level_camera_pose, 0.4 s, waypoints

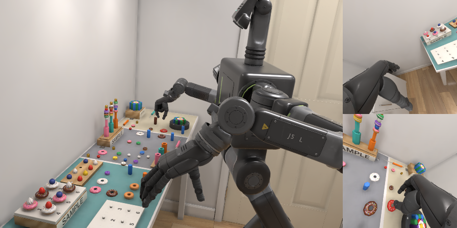R -16 605 1650, 0 100 0, -81 0 59, 11, tips 15 29 124, 15 65 125, 7 44 74, -10 40 66, -21 39 60. L 32 390 575, 0 100 0, 100 0 8, 96, tips 15 12 123, 21 -106 124, 4 -106 125, -13 -107 122, -28 -104 102. Base. Camera 1503, 2 33 94, 100 -7 0
R496651662500600500419500559011t500500500i500500500m500500500r500500500l500500500 L508598394500600500600500508096t500500500i500500500m500500500r500500500l500500500 B500500500

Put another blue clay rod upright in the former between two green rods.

R483655643500600500415500553010t501498500i500501500r500500499l500500499
